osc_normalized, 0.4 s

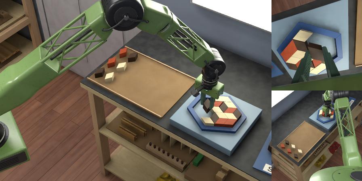R 933 -230 99, 0 0 -100, -42 91 0, 31. Base. Camera 121 -1264 1485, 30 64 -70, 89 -46 -4

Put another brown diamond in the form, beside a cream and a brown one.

[-0.003, -0.003, -0.177, 0.013, 0.000, 0.014, 0.59, 0.000, 0.000, 0.000]
